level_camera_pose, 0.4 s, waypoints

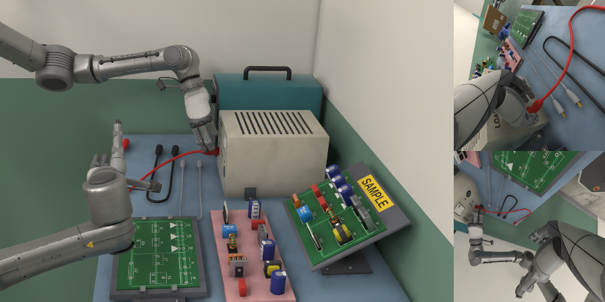R -215 498 1142, -4 -47 88, -31 84 44, 104, tips 9 -10 133, 25 112 135, 7 113 135, -11 113 131. L -26 635 1498, 36 91 21, -13 -17 98, 33, tips 15 -26 134, 26 -75 135, 7 -76 136, -11 -43 69. Base. Camera 723, 2 40 91, 100 -4 0
R446625536496453588469584544104t500500500i500500500m500500500r500500500 L493659625536591521487483598033t500500500i500500500m500500500r500500500 B500500500

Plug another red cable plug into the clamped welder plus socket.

L478655632532590529456488589032m500502499r500500501
